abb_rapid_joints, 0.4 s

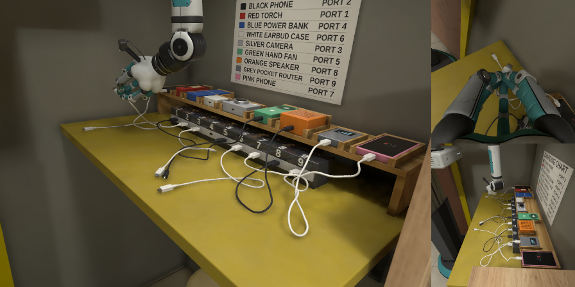R joints 9 66 110 -123 -59 112, 382 134 138, -32 78 -54, 94 21 -26, 6, tips 0 -11 147, 8 -2 144, 7 9 146, -5 10 146, -10 -4 146. Torso joints 964. Base. Camera 27 -681 300, 62 71 -34, 77 -64 5
MoveAbsJ [8.7,66.4,109.7,-123.2,-59.2,111.8], vmax, fine, tool0;
g_MoveTo 6.5;
Set_thumb [0.0,-11.1,146.6];
Set_index [7.7,-2.4,144.4];
Set_middle [6.7,9.3,146.2];
Set_ring [-5.4,9.7,145.6];
Set_little [-10.0,-4.1,145.6];
Set_torso [963.7];
Set_base [0.0,0.0,0.0];

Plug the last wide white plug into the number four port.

MoveAbsJ [15.8,65.6,117.2,-109.4,-58.9,104.4], vmax, fine, tool0;
g_MoveTo 0.0;
Set_thumb [0.0,-3.9,142.6];
Set_index [2.2,-0.7,141.0];
Set_middle [1.0,1.5,140.6];
Set_ring [-1.6,2.6,140.8];
Set_little [-2.4,-1.2,140.8];
